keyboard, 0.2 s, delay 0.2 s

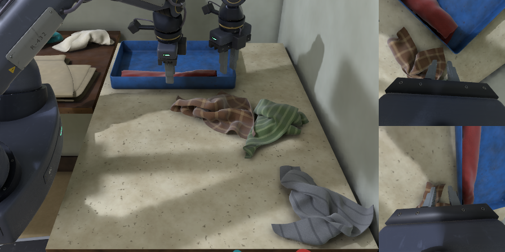R -52 517 951, 1 98 18, 6 -18 98, 30. L 110 512 986, 1 100 8, 79 -6 61, 25. Base. Camera 611, 0 59 81, 100 0 0

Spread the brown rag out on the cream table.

R> d4 f4 k1 e3 x5 L> d7 r1 s1 e8
